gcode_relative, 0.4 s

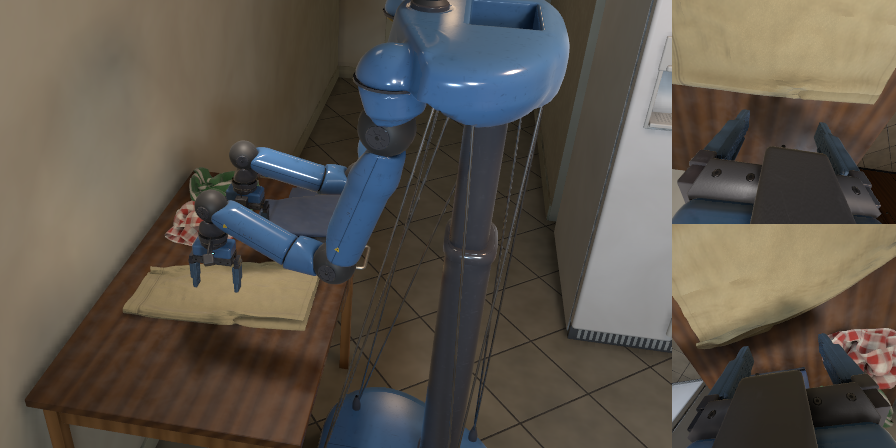R 484 -134 936, 0 0 -100, 100 0 0, 94. L 483 129 936, 0 0 -100, -100 -1 0, 94. Base. Camera -39 1502 2041, 14 -83 -54, -98 -18 3

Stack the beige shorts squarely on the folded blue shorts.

T1 G91 G1 X1.8 Y26.6 Z-44.8 A-0.2 B0.2 C0.5 S94.0
T2 G91 G1 X1.3 Y-29.6 Z-44.6
